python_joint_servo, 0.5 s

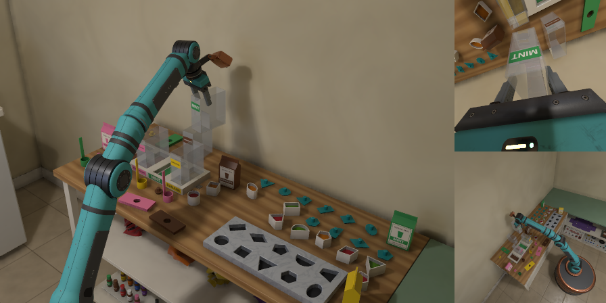R joints -33 28 39 -7 94 19, 815 463 333, 34 7 -94, -21 98 0, 58. Base. Camera 2 -1083 1103, 45 74 -50, 86 -51 2
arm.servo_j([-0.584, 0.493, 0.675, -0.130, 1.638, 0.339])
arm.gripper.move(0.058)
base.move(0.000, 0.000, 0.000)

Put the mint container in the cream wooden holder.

arm.servo_j([-0.706, 0.263, 1.095, -0.130, 1.450, 0.369])
arm.gripper.move(0.053)
